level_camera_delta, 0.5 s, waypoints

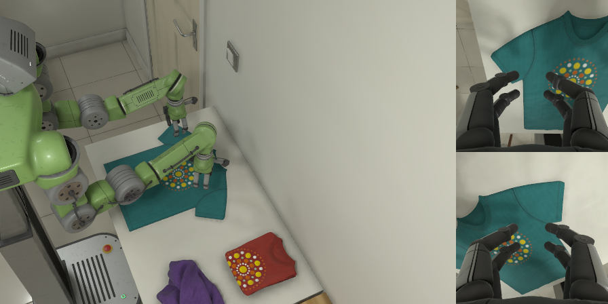R -20 1533 1045, -1 100 -1, -17 -1 -99, 44, tips 18 -30 147, 18 30 146, -18 30 146, -18 -30 146. L -135 1534 1290, -1 100 0, 43 0 -91, 43, tips 18 30 146, 18 -29 146, -18 -29 146, -18 30 147. Base. Camera 1658, 4 79 61, 100 -5 0

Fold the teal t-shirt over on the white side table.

R553575533500439500501i500500499m500500499r500500499 L559575518500500500501t500500501i500500500m500500500r500500500 B500500500
